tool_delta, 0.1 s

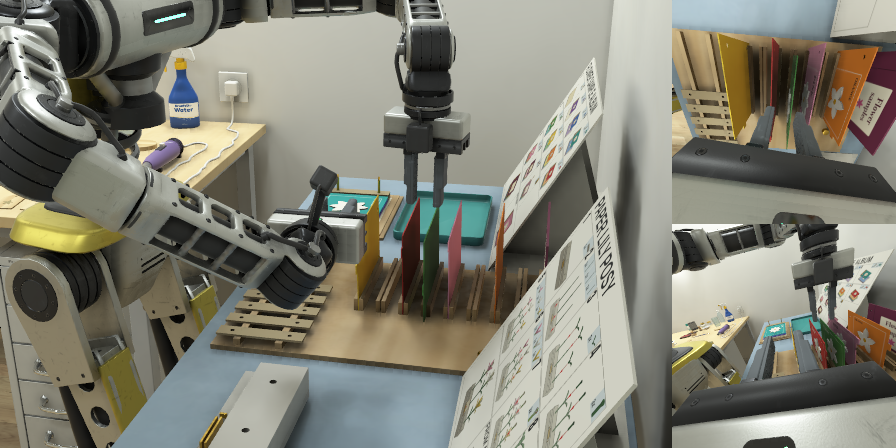R -5 401 1081, 24 0 97, 97 0 -24, 28. L 120 430 1203, -1 100 1, 93 1 -38, 28. Base. Camera 585, -1 36 93, 100 1 0

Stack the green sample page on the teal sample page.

R500500500 L477513502499499487500 B500500500
